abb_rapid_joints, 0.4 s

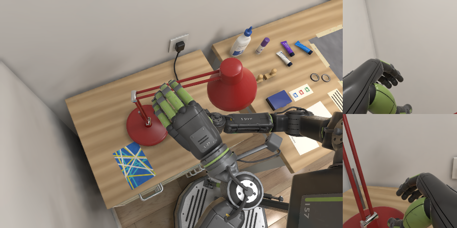R joints -6 28 -17 102 -46 -34 120, 517 -283 813, 75 27 -60, 58 -70 41, 47, tips 15 16 124, 21 77 125, 5 77 126, -13 78 122, -27 80 109. L joints 82 10 -81 118 -5 -73 102, 455 -173 1193, 57 -65 -50, -62 7 -78, 47, tips 15 -15 124, 21 -78 126, 4 -78 125, -12 -78 121, -28 -80 109. Torso joints 437. Camera 448 49 1646, 2 -36 -93, -94 -31 11
T_ROB_R: MoveAbsJ [-6.4,28.0,-16.7,102.0,-46.0,-33.8,119.9], vmax, fine, tool0;
T_ROB_R: g_MoveTo 46.8;
T_ROB_R: Set_thumb [15.3,15.5,124.0];
T_ROB_R: Set_index [21.3,77.3,125.2];
T_ROB_R: Set_middle [4.5,77.2,125.6];
T_ROB_R: Set_ring [-12.9,78.3,121.7];
T_ROB_R: Set_little [-27.3,80.5,109.4];
T_ROB_L: MoveAbsJ [82.4,10.0,-81.5,118.2,-4.5,-73.0,102.4], vmax, fine, tool0;
T_ROB_L: g_MoveTo 47.4;
T_ROB_L: Set_thumb [14.7,-15.4,123.9];
T_ROB_L: Set_index [20.6,-77.9,125.7];
T_ROB_L: Set_middle [3.6,-77.7,125.0];
T_ROB_L: Set_ring [-12.2,-78.3,121.5];
T_ROB_L: Set_little [-27.7,-80.3,109.0];
Set_torso [436.7];

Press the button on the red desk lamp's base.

T_ROB_R: g_MoveTo 45.2;
T_ROB_R: Set_thumb [50.9,40.1,118.6];
T_ROB_R: Set_index [22.8,104.5,120.7];
T_ROB_R: Set_middle [3.4,98.7,127.1];
T_ROB_R: Set_ring [-13.4,88.3,122.2];
T_ROB_R: Set_little [-28.2,83.5,108.9];
T_ROB_L: MoveAbsJ [82.3,10.1,-81.6,118.1,-4.7,-72.8,102.4], vmax, fine, tool0;
T_ROB_L: g_MoveTo 47.3;
T_ROB_L: Set_thumb [15.4,-15.0,123.7];
T_ROB_L: Set_middle [3.7,-77.8,125.0];
T_ROB_L: Set_ring [-12.1,-77.8,121.4];
T_ROB_L: Set_little [-27.8,-80.0,108.7];
